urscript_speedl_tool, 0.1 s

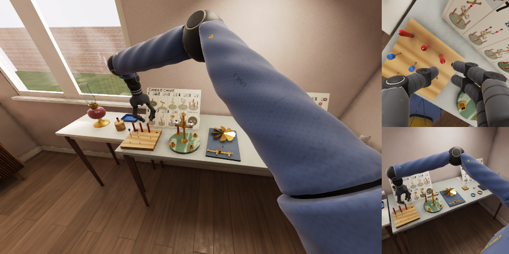R -290 431 721, 8 99 11, 88 -12 47, 24, tips 0 -24 176, 15 23 178, -15 22 178. Base. Head -7 34. Camera 1376, 0 57 82, 100 0 0

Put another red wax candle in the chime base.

speedl(in_tool([0.006, -0.003, 0.003, 0.00, 0.00, 0.00]), a=5)
rq_move(215)
set_thumb([0.000, 0.000, 0.000])
set_index([0.000, 0.000, 0.000])
set_middle([0.000, 0.000, 0.000])
set_base([0.000, 0.000, 0.00])
set_head([0.00, 0.00])
